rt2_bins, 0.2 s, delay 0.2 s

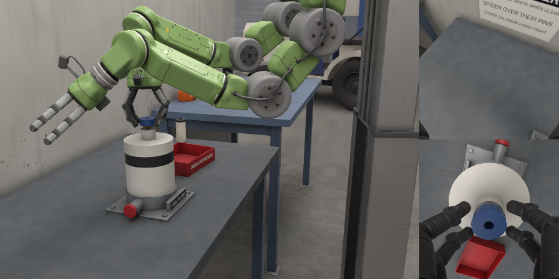R 522 84 249, -1 0 -100, 100 8 -1, 43, tips 19 -29 147, 18 29 147, -18 30 147, -18 -29 147. L 671 326 293, 75 16 -65, 21 -98 0, 126, tips 18 101 127, 18 -101 129, -18 -101 129, -18 101 129. Base. Camera 201 1182 524, 13 -95 -28, -99 -13 -1

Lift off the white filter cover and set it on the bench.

0 129 128 128 128 128 130 186 128 132 128 128 123 128 128 123 128 128 133 128 128 128 128 128 128 128 0 128 128 128 128 128 128 128 128 128 128 128 128 128 128 128
